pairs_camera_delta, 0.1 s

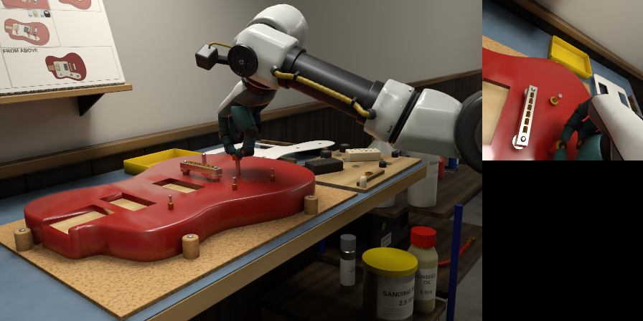R -5 -3 766, 4 97 23, -47 -18 86, 3, tips 18 33 106, 18 58 108, 7 45 62, -10 42 56, -22 42 51. Base. Camera 258, -4 -97 -24

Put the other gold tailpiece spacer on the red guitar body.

position x=+1 y=+5 z=+2 grip=-3 thumb thumb_x=+0 thumb_y=+5 thumb_z=-2 index index_x=+1 index_y=-6 index_z=-3 middle middle_x=+0 middle_y=+0 middle_z=+0 ring ring_x=+0 ring_y=+0 ring_z=+0 little little_x=+0 little_y=+0 little_z=+0 | base forward=+0 left=+0 turn_left=+0.0
